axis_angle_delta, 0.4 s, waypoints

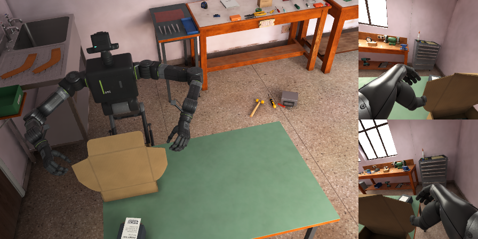R 657 -233 339, 20 73 -66, 98 -14 15, 44, tips 15 17 124, 21 76 125, 4 77 125, -12 77 122, -28 78 110. L 643 276 339, 23 -72 -66, -97 -17 -16, 44, tips 15 -17 124, 21 -76 125, 4 -76 125, -12 -77 122, -27 -79 109. Base. Camera 1712 236 1499, -73 7 -68, 17 98 -8

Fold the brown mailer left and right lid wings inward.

right position: 0.2 0.1 -0.3; rotation: 0.25 0.62 0.75 1.0; gripper: 4.4; thumb: 0.0 0.0 0.0; index: 0.0 0.0 0.0; middle: 0.0 0.0 0.0; ring: 0.0 0.0 0.0; little: 0.0 0.0 0.0
left position: 0.8 -0.4 -0.3; rotation: -0.56 0.77 -0.30 1.8; gripper: 4.4; thumb: 0.0 0.0 0.0; index: 0.0 0.0 0.0; middle: 0.0 0.0 0.0; ring: -0.1 0.0 0.0; little: 0.0 0.0 0.0
base: 0.0 0.0 0.0
